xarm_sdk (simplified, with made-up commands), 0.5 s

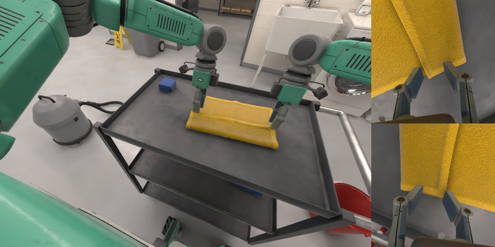R 538 -106 877, -28 -1 -96, 96 0 -28, 35. L 513 149 878, -27 -1 -96, -96 0 27, 36. Base. Head 23 47. Camera 117 31 1241, 62 26 -74, 39 -92 0
right.set_servo_cartesian([537.9, -105.7, 877.0, -163.8, 0.3, 90.2])
right.set_gripper_position(257)
left.set_servo_cartesian([513.1, 149.0, 878.2, 164.2, -0.4, -90.1])
left.set_gripper_position(260)
base.move(0.0, 0.0, 0.0)
head.move(23.0, 47.5)

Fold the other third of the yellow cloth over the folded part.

right.set_servo_cartesian([609.3, -116.3, 885.6, -175.1, 0.2, 90.2])
right.set_gripper_position(245)
left.set_servo_cartesian([584.2, 141.4, 887.4, 175.4, -0.1, -90.1])
left.set_gripper_position(238)
base.move(-0.1, -0.1, 0.0)
